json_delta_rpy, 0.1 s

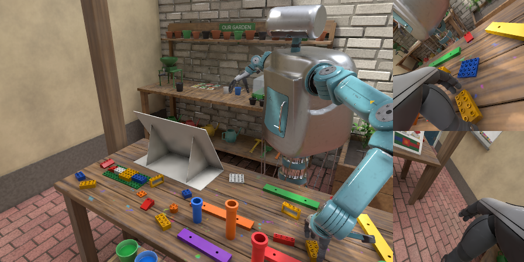R 98 -580 215, 1 0 -100, 97 -26 0, 96, tips 15 -12 123, 21 106 124, 4 106 125. L 250 526 31, -1 1 -100, 31 95 0, 76, tips 15 -1 124, 24 -92 125, 6 -92 125. Base. Camera 688 1010 654, -17 -90 -40, -98 19 -2

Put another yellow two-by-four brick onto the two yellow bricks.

{"left": {"position": {"x": 0.2, "y": 0.0, "z": -2.2}}}
